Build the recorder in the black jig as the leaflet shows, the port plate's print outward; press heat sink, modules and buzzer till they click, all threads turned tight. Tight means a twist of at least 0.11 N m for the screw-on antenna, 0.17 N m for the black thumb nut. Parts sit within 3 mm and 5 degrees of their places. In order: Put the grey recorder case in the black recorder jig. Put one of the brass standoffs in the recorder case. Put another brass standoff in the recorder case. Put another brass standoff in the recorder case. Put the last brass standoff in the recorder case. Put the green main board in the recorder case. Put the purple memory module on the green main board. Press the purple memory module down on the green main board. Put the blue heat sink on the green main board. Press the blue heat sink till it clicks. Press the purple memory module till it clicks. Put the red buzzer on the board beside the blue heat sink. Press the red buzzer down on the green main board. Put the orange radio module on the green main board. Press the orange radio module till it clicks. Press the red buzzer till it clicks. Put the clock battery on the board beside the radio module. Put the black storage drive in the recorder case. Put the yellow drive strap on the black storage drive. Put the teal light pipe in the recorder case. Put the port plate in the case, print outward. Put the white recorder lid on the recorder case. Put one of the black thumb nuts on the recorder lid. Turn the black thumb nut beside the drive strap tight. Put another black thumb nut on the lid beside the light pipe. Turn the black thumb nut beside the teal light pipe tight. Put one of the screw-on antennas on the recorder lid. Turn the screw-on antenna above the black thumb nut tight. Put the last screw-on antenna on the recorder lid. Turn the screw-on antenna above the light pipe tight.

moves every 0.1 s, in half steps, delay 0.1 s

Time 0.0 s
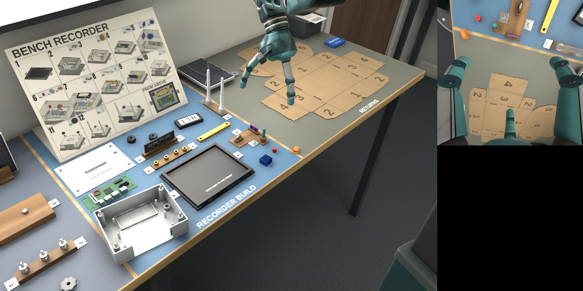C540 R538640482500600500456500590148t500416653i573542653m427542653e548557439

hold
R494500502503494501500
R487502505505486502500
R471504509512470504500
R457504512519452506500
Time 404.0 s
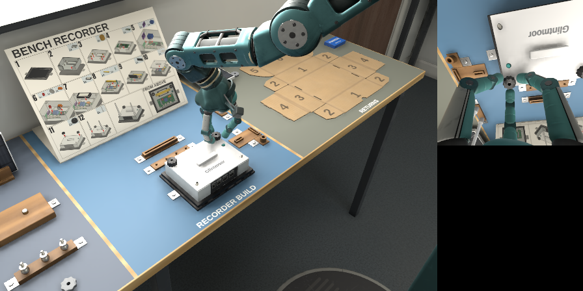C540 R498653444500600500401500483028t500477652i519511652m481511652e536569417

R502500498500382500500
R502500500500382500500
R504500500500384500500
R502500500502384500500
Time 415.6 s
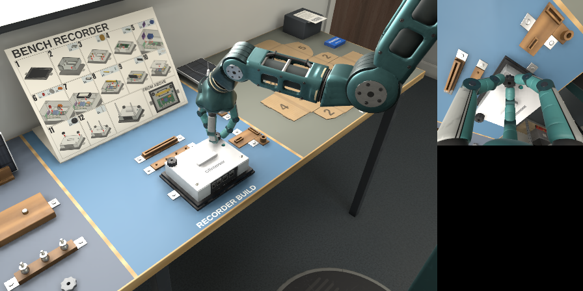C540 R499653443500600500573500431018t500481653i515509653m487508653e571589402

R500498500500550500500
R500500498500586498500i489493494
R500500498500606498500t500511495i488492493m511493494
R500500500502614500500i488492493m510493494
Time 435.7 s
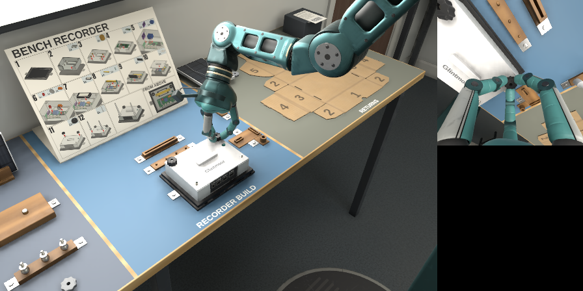C540 R498653444500600500543500590017t500485651i515509652m484509652e557581419

Rt500499500
Rt500498499i501500499m499500499
R502502500t500497499i501500499m499501499
Rt500497500i501501499m498501500
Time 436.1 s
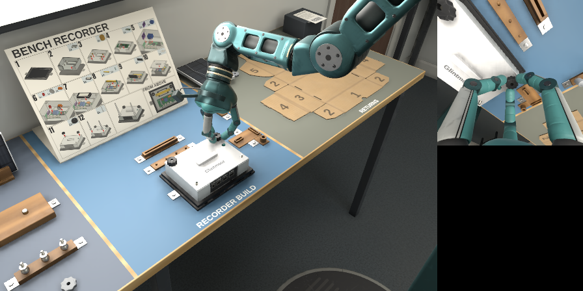C540 R499653443500600500544500590022t500483651i518511652m482510652e557581419

hold
R500500500500488500500
R500500500502448500500
R500498502502410500500
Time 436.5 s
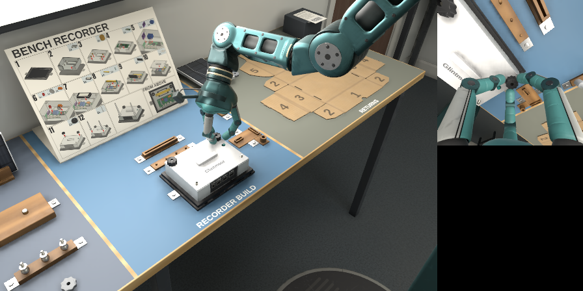C540 R499654443500600500539500592026t500481651i520511652m481511653e556581419

R498498500500390500500
R498498500498390498500t500498501i499500501
R498500500500390498500t500497501
R500498500500388498500i500500501
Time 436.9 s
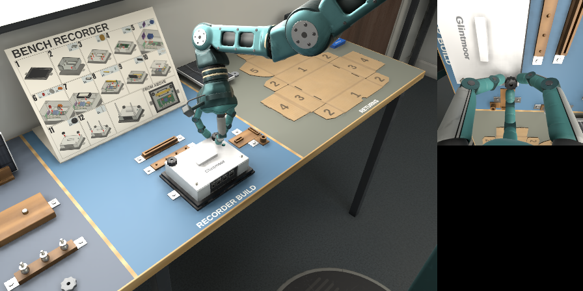C540 R499654443500600500465500594026t500480652i519511652m481511653e545573424

R500498498500388500500
R500498498500390500500t500499500
R500500498500390500500
R500500498500390498500
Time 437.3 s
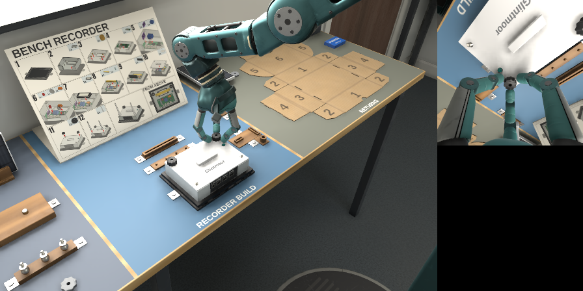C540 R499653443499600500409499542028t500478652i519511653m481511653e535566423

R500500498500388498500
R500500500500390500500
R502500500500388500500
R502500500502390500500
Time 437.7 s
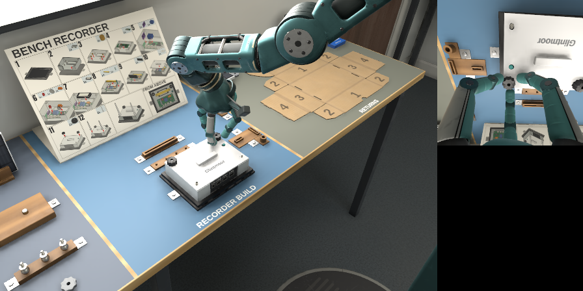C540 R499653443500600499406499465028t500478652i519511653m481511653e538572415

R500500498502390500500
R500500498500388500500
R502500500500388500500
R502500500502402500500
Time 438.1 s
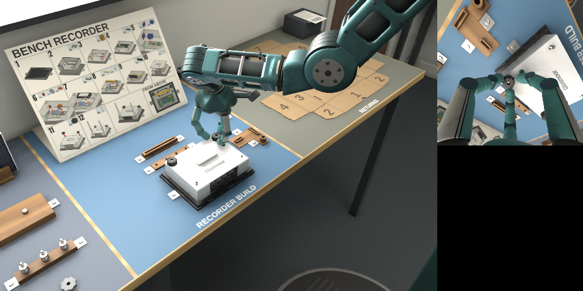C540 R499653443500600500458500409028t500478652i519511653m481511653e550581407

R502500500502442500500
hold
hold
hold
